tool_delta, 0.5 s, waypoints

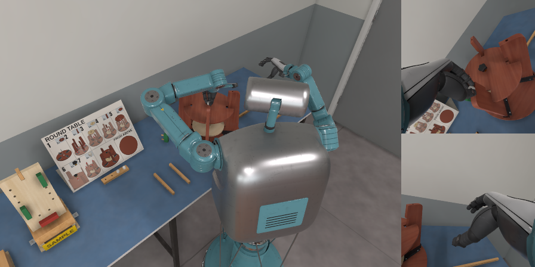R 340 837 1326, -59 74 31, -14 -47 87, 81, tips 15 -2 124, 21 95 126, 4 94 125. L 57 883 1133, 0 100 0, 38 0 -93, 8, tips 14 -34 125, 21 -57 125, 4 -58 126. Base. Camera 1216, 1 70 72, 100 -2 0

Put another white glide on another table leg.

R500500500500500500499t500500500i500500500m500500500 L500500500500500500507t500504500i500496500m500496500
